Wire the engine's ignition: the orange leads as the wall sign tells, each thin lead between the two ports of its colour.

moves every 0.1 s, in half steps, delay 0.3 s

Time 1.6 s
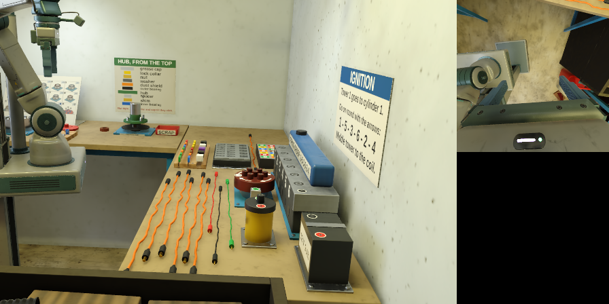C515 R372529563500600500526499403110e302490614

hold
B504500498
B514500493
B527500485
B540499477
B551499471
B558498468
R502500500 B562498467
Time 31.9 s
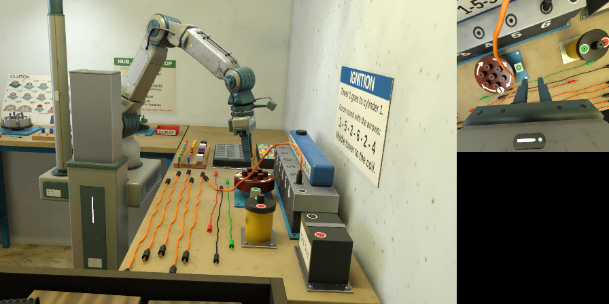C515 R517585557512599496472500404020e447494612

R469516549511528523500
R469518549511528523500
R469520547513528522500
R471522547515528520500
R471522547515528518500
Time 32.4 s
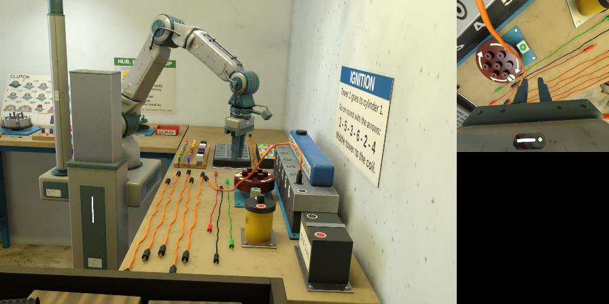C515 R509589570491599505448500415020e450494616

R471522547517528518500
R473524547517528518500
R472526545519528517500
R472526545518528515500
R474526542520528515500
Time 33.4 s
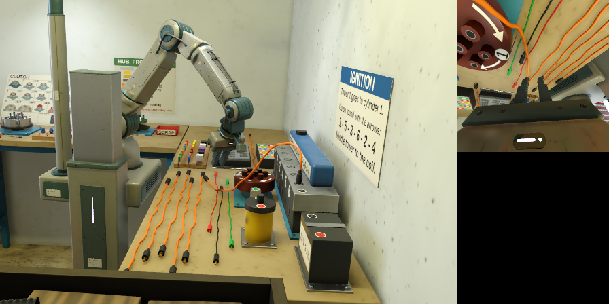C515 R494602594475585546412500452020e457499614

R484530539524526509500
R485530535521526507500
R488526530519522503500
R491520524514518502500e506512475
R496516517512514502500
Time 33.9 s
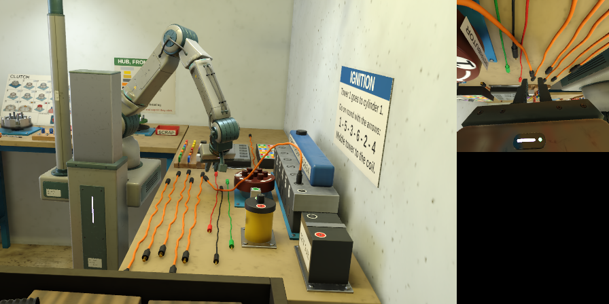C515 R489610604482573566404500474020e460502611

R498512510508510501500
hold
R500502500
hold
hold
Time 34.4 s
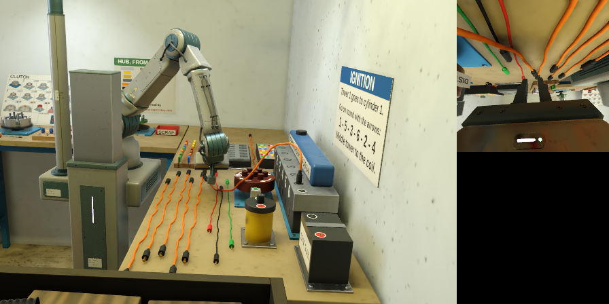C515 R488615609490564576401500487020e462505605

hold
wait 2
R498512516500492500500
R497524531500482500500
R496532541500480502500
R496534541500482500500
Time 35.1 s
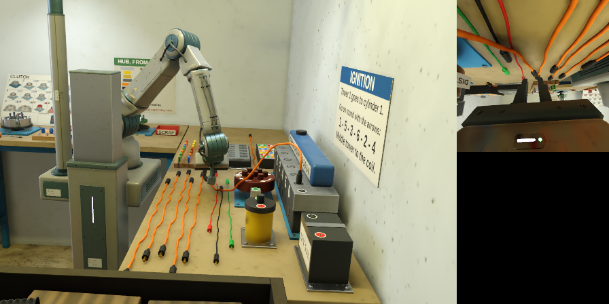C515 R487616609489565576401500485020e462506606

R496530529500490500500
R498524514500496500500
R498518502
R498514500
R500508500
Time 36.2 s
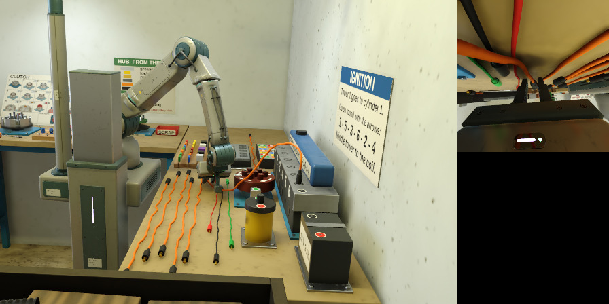C515 R487625618479564574404500473020e469511608

R491504534
R494502527
R495502521
hold
hold
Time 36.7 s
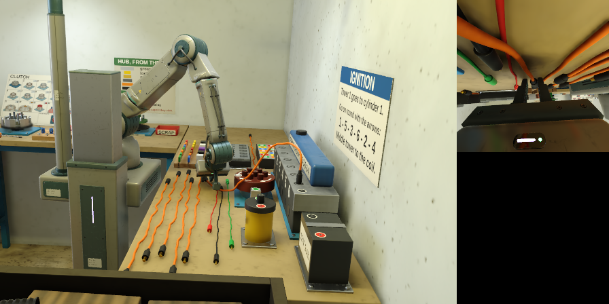C515 R485625623479565573404500473020e468509611

R500504502
R500504502502500500480
hold
hold
hold
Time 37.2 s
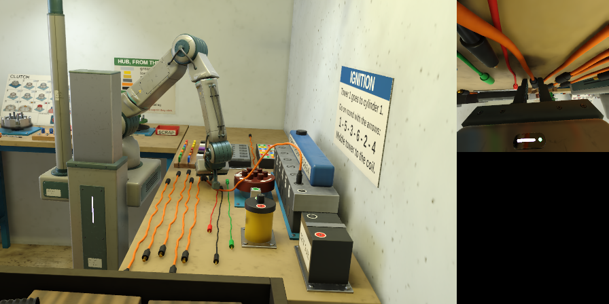C515 R484625624479564574404500473015e468509611

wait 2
R502486500493496497500
R506466497487492496500
R509450491481486495500
R516444483476480491500
R521446479474476490500
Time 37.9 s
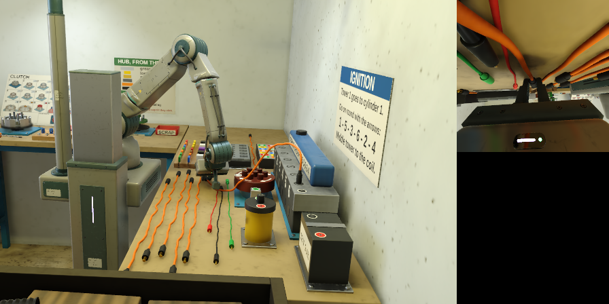C515 R485623624478566572404500471014e465506614

R522450474474476488500
R524456472474476486500
R526460472474474486500
R528462472473474484500
R530464471475476482500
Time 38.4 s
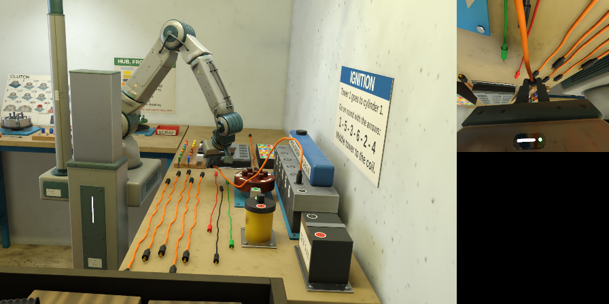C515 R490609619473582550412500453014e453495623

R528466472477476481500
R528466470477476481500
R530466469479476479500
R530468469479474479500
R530468469478474477500
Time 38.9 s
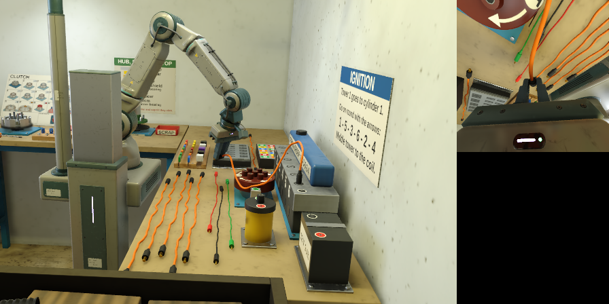C515 R497599612479595524425500434014e444490628

R530468469480476477500
R530468469482476476500
R532470469484476474500
R532472471484476474500
R532472471486476474500
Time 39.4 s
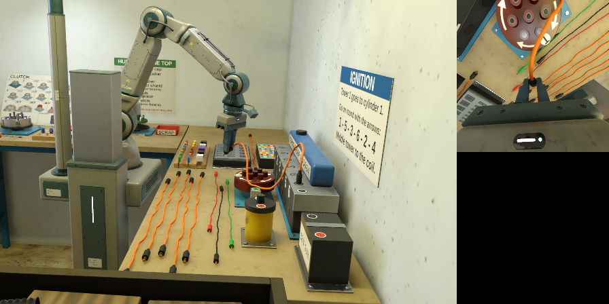C515 R505590603496600503442500419014e436486629

R534476473486476472500
R534480471488476472500
R536484472490476471500
R538490472492476471500
R541498476492474471500
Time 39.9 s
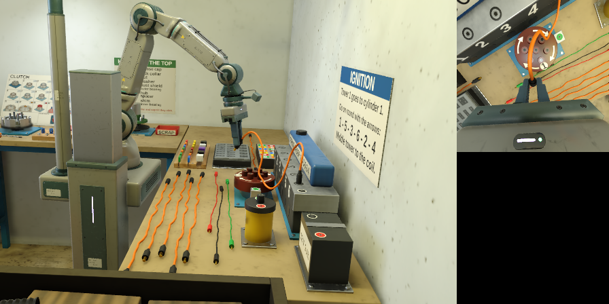C515 R514583596521597491462500407014e428484628

R543506479494474471500
R546520481496476470500
R548532483496478472500
R545542487496482476500e530518443
R539546492497484480500
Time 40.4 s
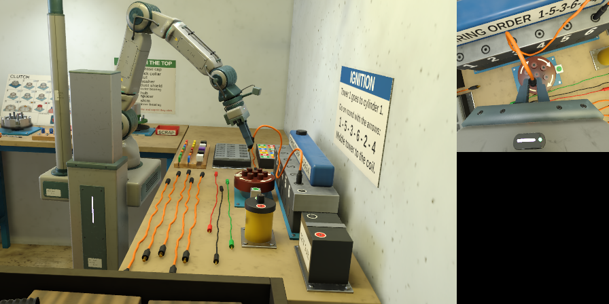C515 R525582589548587493484500401014e429484624

R530538496500488486500
R520528499501492492500
R510516502
R504504501500500498500
R500500502500500498500
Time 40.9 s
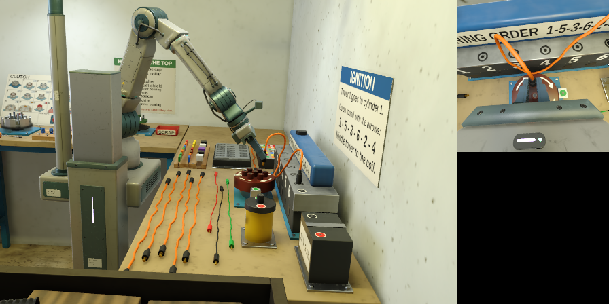C515 R535593586563578499498500400014e436489609

hold
hold
hold
hold
hold
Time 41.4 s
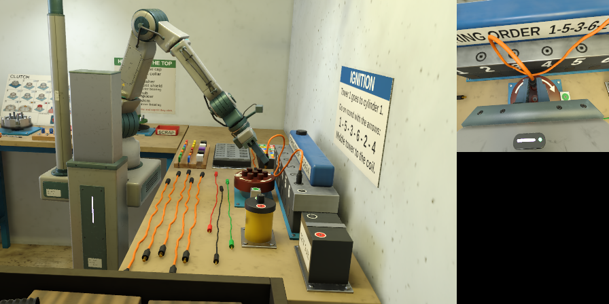C515 R536594586564577499499500400014e436490607

hold
R500504500
R498508500
R498510498
R498510498
R500510500
R500512500
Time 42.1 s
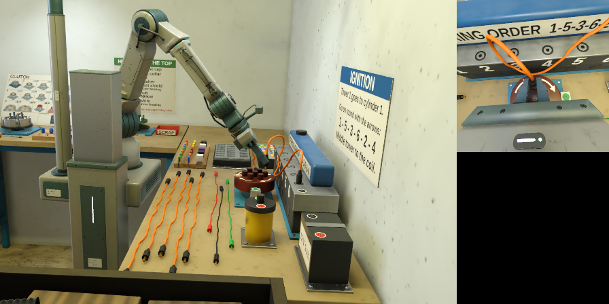C515 R536596586564577499499500400014e436490606

R500512500
R500512502
hold
hold
hold
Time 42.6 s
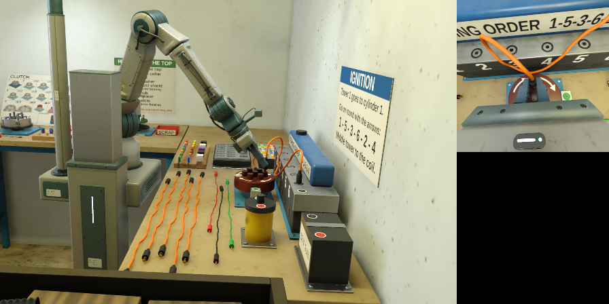C515 R535598586565576499499500400014e436491602

R500514502
R500522502e507510481
R500526502
R500530502
R500524502
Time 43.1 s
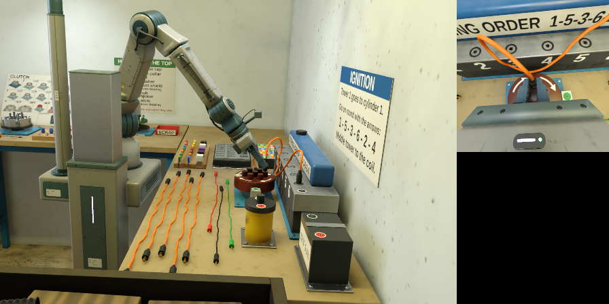C515 R535599586565576499499500400014e436492600

hold
hold
hold
R502510502
R500498502
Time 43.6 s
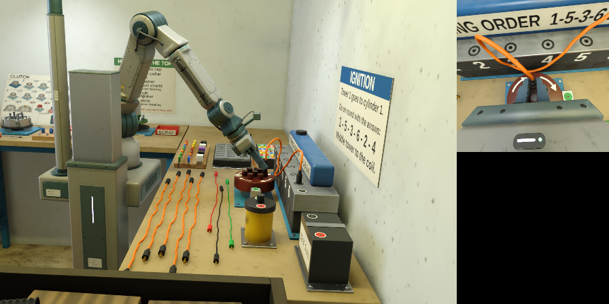C515 R535600586566575499499500400014e437492600

R500496502
hold
hold
hold
R500496502500500500510
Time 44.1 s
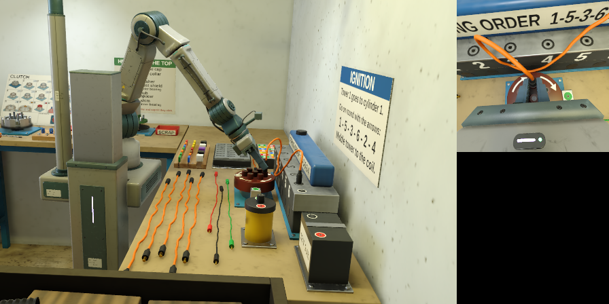C515 R535600586564577499499500400014e437492602

R500496502500500500506
hold
hold
hold
hold
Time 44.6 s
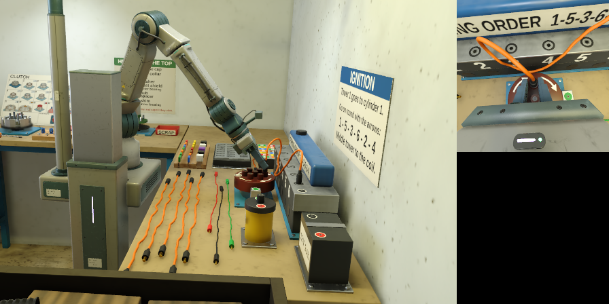C515 R535599586564577499499500400020e437492603

R496496499
R490490500
R482480501
R474472502
R460474502501506506500
R448482504502514514500
R445488508503518520500
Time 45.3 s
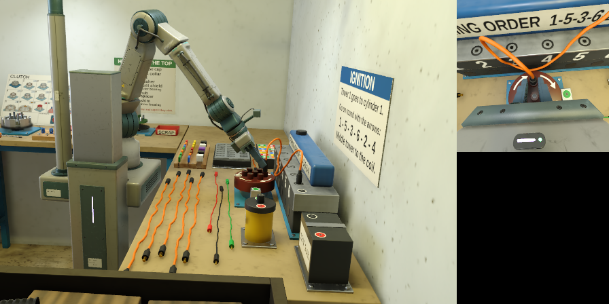C515 R533596586564577499499500400020e434489607

R443494513503522522500
R446498514504526526500
R450502516504528528500
R456506515506530527500
R460508514508530527500
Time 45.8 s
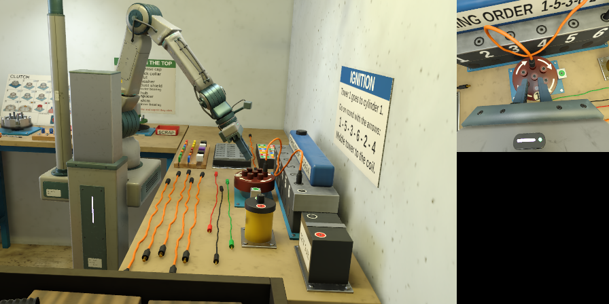C515 R519592588552585493485501401020e427484623

R464510516508528527500
R466512519510528527500
R469512521512530527500
R469512521514528524500
R471512521516528524500
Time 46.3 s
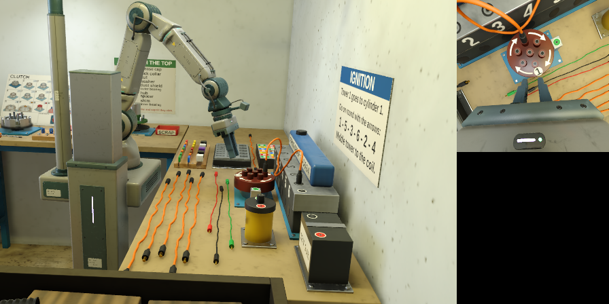C515 R508594593527596488460500408020e428484629

R473512520516528524500
R473514520517528522500
R473514520519528519500
R473514520519528519500
R475512520519526519500
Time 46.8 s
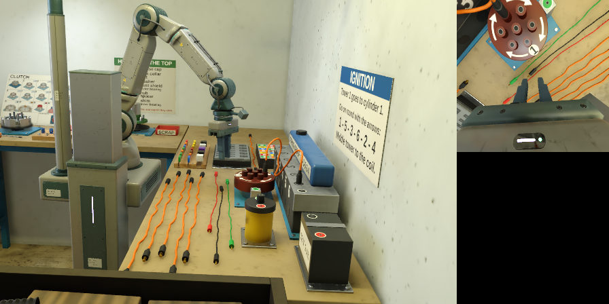C515 R500597598503600497437500422020e434486630

R475512520521528519500
R475512520523528517500
R475514522522528515500
R475514522524528513500
R475514522524528513500
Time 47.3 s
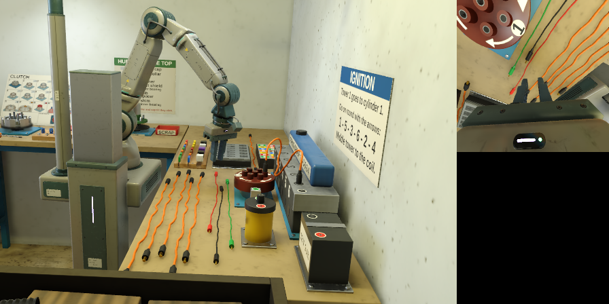C515 R493601604487598517419500441020e441489628

R477514520526526512500
R477516522526526510500
R479516521526528508500
R479516523526528508500
R481518523527528506500
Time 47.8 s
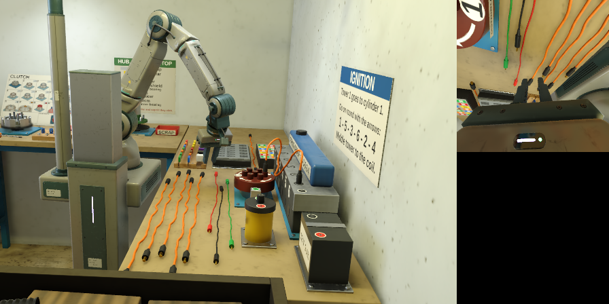C515 R487604609483590540408500462020e445491625

R485520522527528504500
R487522522525526504500
R489522522523522503500
R493520519518518501500
R496516515514514500500
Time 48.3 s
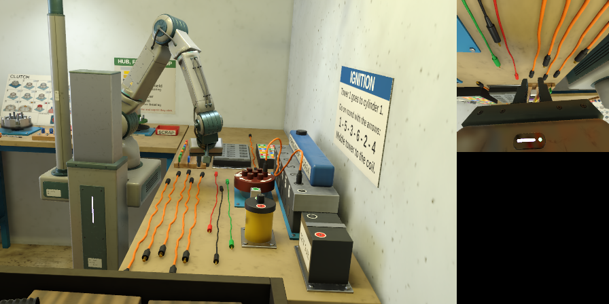C515 R481610615493575566401500489020e452496617

R500512512510512499500
R499508508506506499500
hold
hold
hold
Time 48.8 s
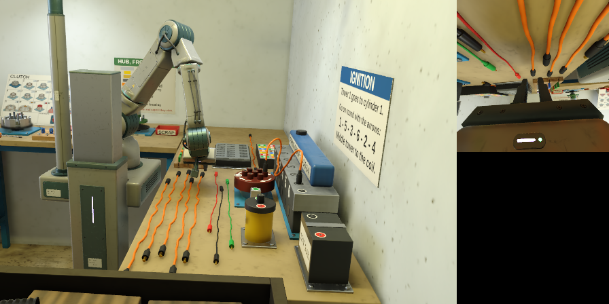C515 R480614620503565576400500504020e456499612

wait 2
R500508512500502500500
R502516526500504500500
R500524542500504500500
R501530548500504500500
R501526544500504500500
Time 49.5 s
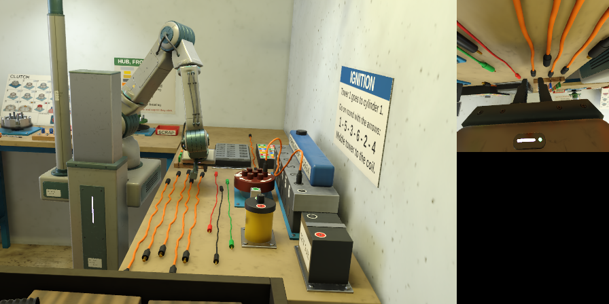C515 R480616622504565576400500505020e457500613

R501520534500504500500
R500520524
R501520518
R502516512
R501510506
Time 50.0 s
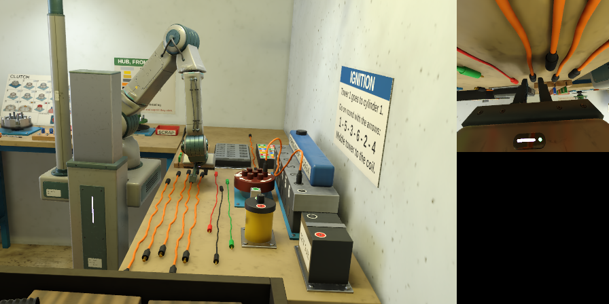C515 R480623633506565576400500508020e461502615

hold
hold
R500504502500500500480
hold
hold
hold
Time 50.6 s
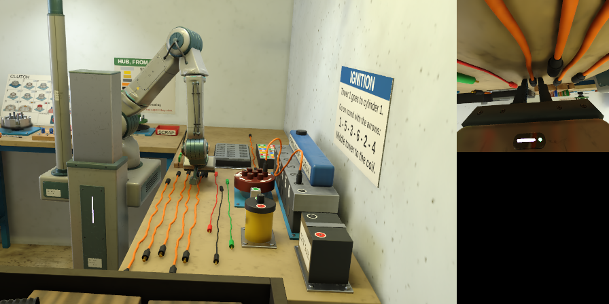C515 R481625634506564576400500508020e463504615

hold
hold
R504486499494496499500
R508464499488492500500
R515442494482486501500
R522430487476480500500
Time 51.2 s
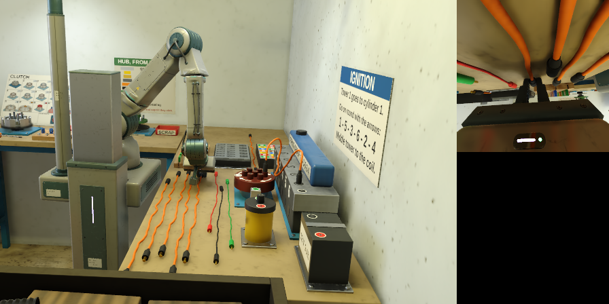C515 R481624634505565576400500507014e462502616

R532426483472478500500
R536426482471476498500
R539430480471476496500
R541436478471476496500
R543440477471476494500
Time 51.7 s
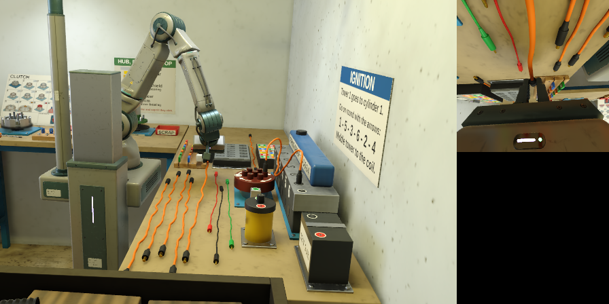C515 R487606631494580559401500489014e444490627

R545442477471476492500
R547446477470476490500
R547450475472476490500
R549452474472478490500
R549456474472478488500
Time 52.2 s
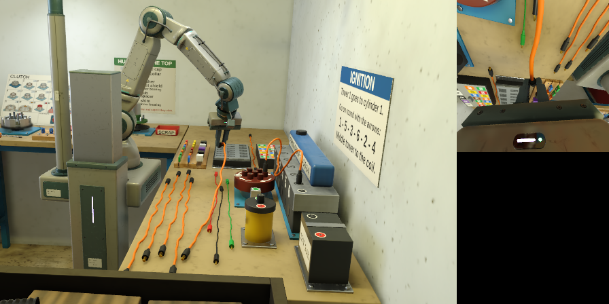C515 R499589625489594533405500467013e436487632

R551460474474476486500
R552464472476476485500
R554468472475476483500
R556472471475476482500
R556478471475476482500
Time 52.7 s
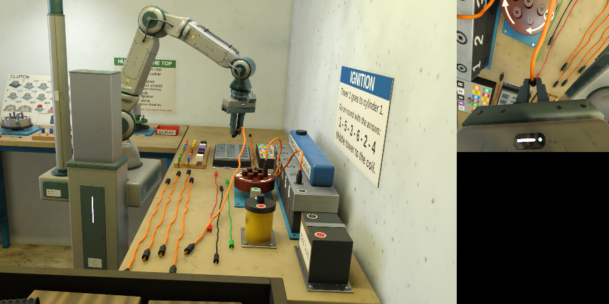C515 R511579619494599510414500449013e435486634

R558484469477476481500
R560490469477476479500
R560494471478476477500
R560502471480476477500
R560508471480478477500e514504496
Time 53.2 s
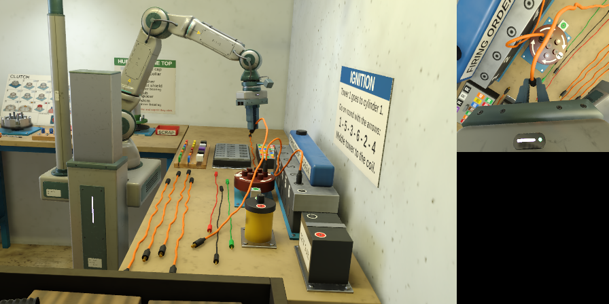C515 R528572610513598486429500430013e438488637

R560516471480478477500
R558522471482476474500
R555530474484476474500
R549534474486478476500
R540534482489482479500
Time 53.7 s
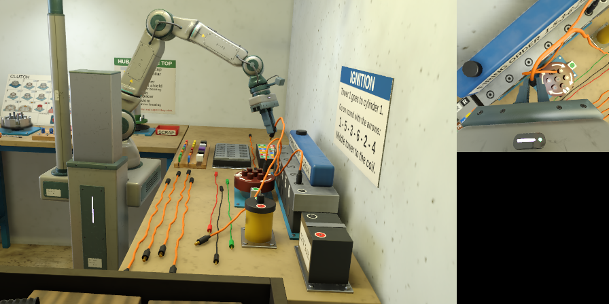C515 R545575602538589475445500416014e443489636

R530534485491486483500
R521528491494488487500
R513524494496492488500
hold
R502504502500498498500
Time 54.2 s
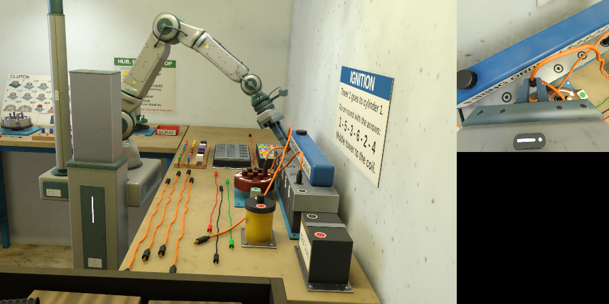C515 R554584597556579474459500409013e448492634

hold
hold
hold
R500500500
hold
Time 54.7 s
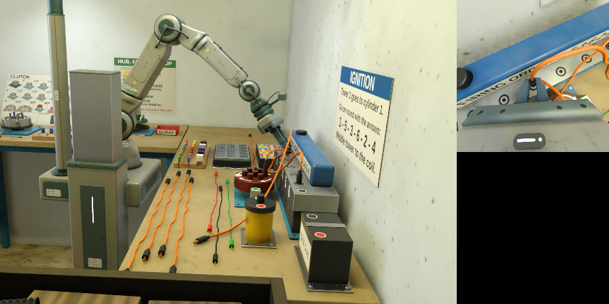C515 R555586597559577475461500408013e449492633

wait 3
R502506502
R502512502
R502514502
R500512500
R500512500
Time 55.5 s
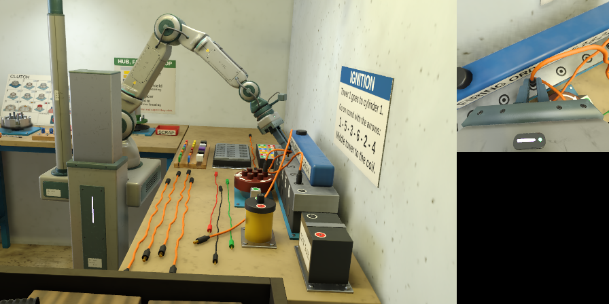C515 R555587597559577475461500408013e450493634

R500514500
R500514500
R500514502
hold
hold
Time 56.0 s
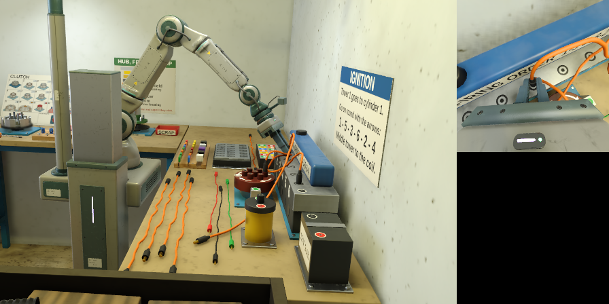C515 R555589597560576475461500408014e451494634

hold
R500520502
R500526500
R500532500
R502536502
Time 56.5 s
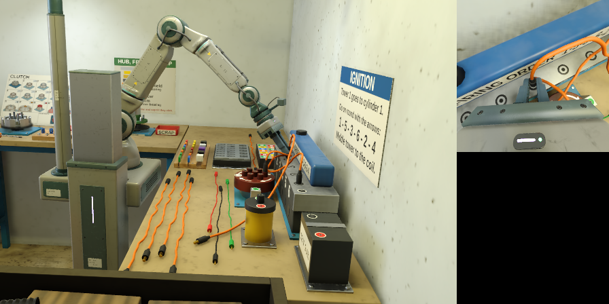C515 R555590597560576475461500408014e452494634

R502536502
hold
hold
hold
R502514500
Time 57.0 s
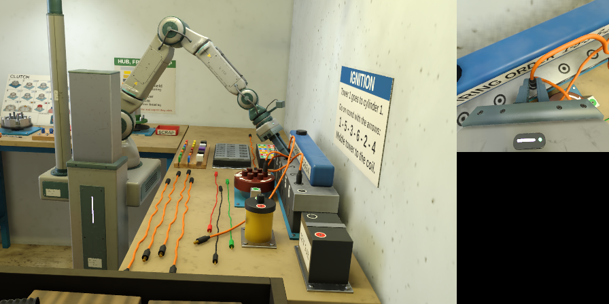C515 R555592597561575474461500408014e453495635

R502502500
R502498500
hold
hold
hold
R500498502500500500510
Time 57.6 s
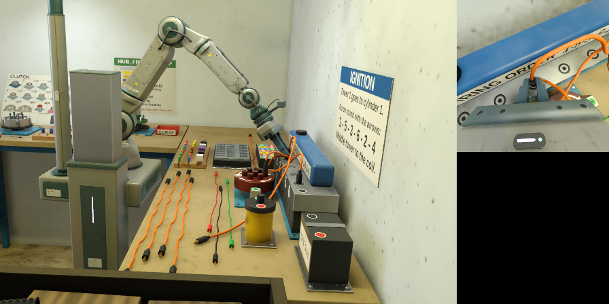C515 R555592597559577475461500408014e452494634

R500498502500500500506
hold
hold
hold
hold
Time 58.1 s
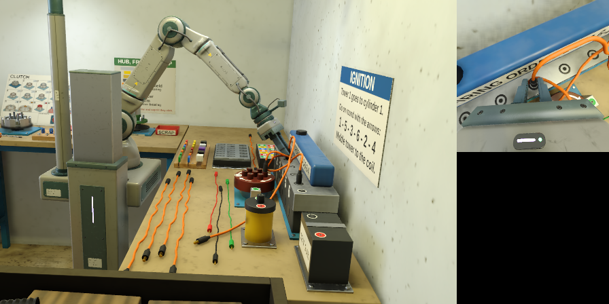C515 R555591598559577475461500408020e452494634

hold
R496496501
R490490503
R483480507
R477472508
R465468511501496504500
R451464513503492508500
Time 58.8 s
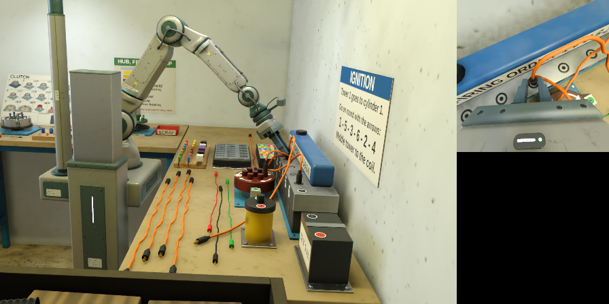C515 R553589598559577475461500408020e450493635

R434454502506486515500
R422448490507480521500
R427450473508476525500
R437460461506474527505
R448470451506474529500
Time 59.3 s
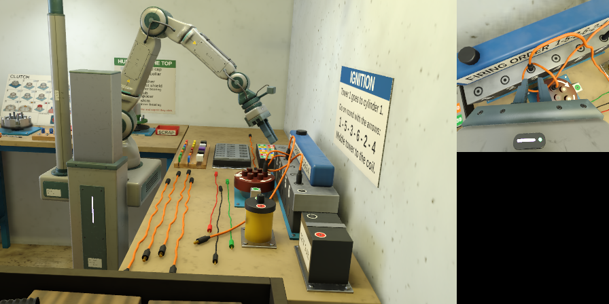C515 R539578599553583483470500405020e433485628

R455478444506474529500
R460486437504474528500
R466494434502474528500
R468500434500474528500
R472504431498474529500
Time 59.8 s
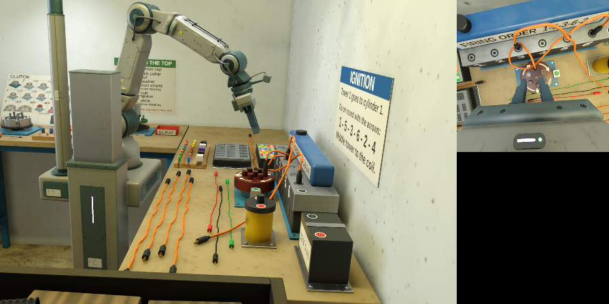C515 R525570586533594498494500400025e430485622

R473510431496476529500
R473514431496476529500
R474520433494474529500
R476524433494474527500
R478530435492474527500
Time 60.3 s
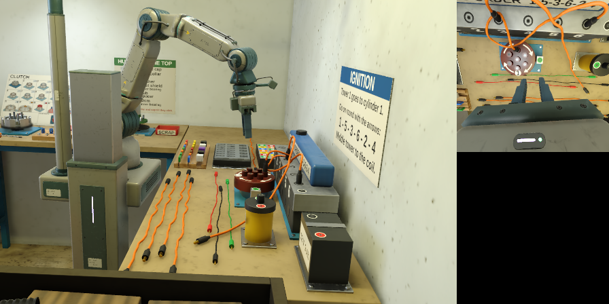C515 R517572568507600501518500402025e441490613

R478534437490476526500e538530468
R477536439488476526500
R477538439488474526500
R479542438487474524500
R481546438485474524500
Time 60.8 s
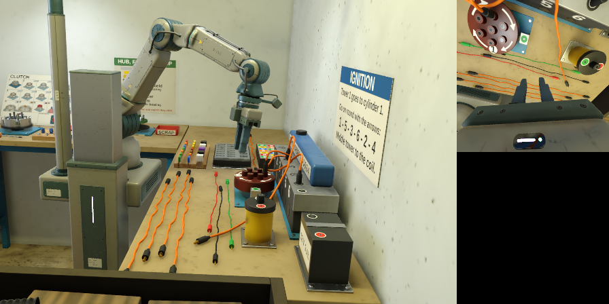C515 R511580550482598492540500408025e452498605

R479546440483474523500
R479548442483474523500
R480550444483474521500
R481552444481474521500
R482552448479474519500
